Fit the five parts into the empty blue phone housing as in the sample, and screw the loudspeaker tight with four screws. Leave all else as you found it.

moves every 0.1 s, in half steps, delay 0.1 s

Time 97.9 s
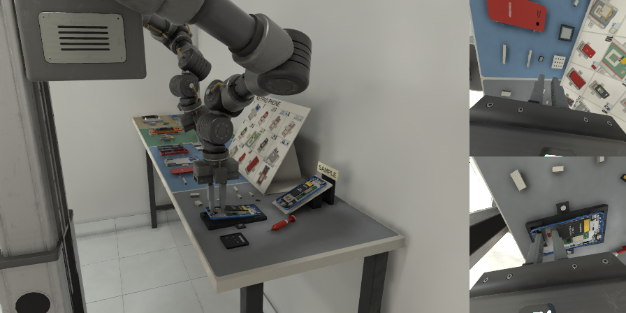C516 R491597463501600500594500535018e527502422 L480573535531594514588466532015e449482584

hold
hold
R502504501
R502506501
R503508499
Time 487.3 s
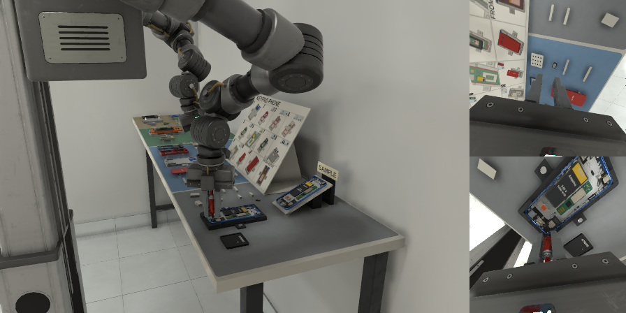C516 R488597450500600500600500506015e531500417 L480574535532594515410535475022e450480584

R500500500500464500500
R500502500500494500500
R500504500500510500500
R500504500500550500500
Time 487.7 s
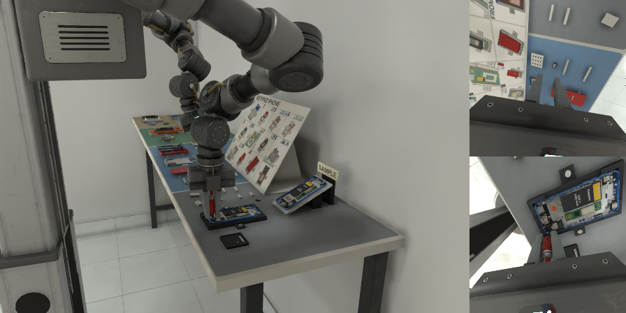C516 R488597450500600500598500520015e531500417 L480574535532594515410535475022e450480584

R500502500500594500500
R501502498500624500500e497526482
R501502498500630500500
R501502498500632500500e496518488
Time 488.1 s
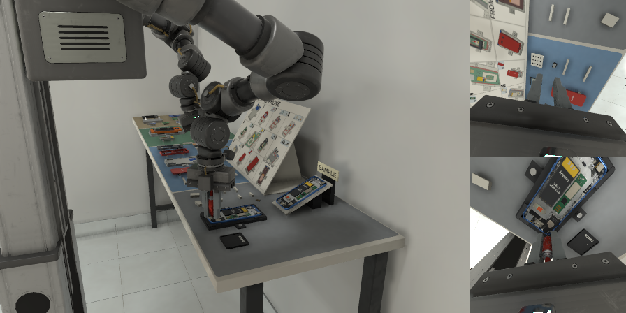C516 R488597450500600500586500450015e531504414 L480574535532594515410535474022e450480584

R500502500501632498500e496510495
R501502498501632498500e498502499
R501502498500632500500e500502500
R501502498500630500500e501502498
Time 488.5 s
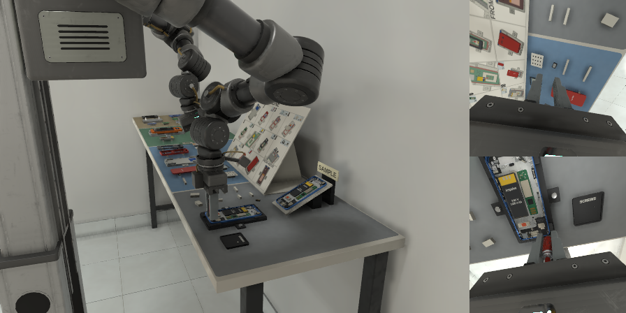C516 R488597450500600500515500401015e530506413 L480574535532594515410535474022e450480584

R500502500500632500500e500502500
R500502500500632500500e498502499
R500502500502632501500e499502497
R498502499502630501500e502496501
